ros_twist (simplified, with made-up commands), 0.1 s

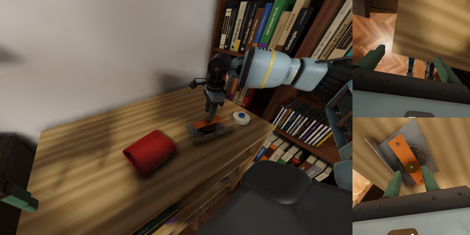R 499 -429 97, 1 0 -100, 88 -48 1, 44. L 441 193 159, 0 0 -100, 0 -100 0, 110. Base. Head -35 40. Camera 213 -49 445, 63 -44 -64, -57 -82 0

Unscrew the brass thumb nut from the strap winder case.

right_twist: {linear: {x: 0.003, y: -0.004, z: -0.092}, angular: {x: 0.00, y: 0.00, z: -0.12}}
right_gripper: {position: 0.044}
left_twist: {linear: {x: 0.000, y: 0.000, z: 0.000}, angular: {x: 0.00, y: 0.00, z: 0.00}}
left_gripper: {position: 0.110}
cmd_vel: {linear: {x: 0.000, y: 0.000}, angular: {z: 0.00}}
head: {pan: 0.00, tilt: 0.00}
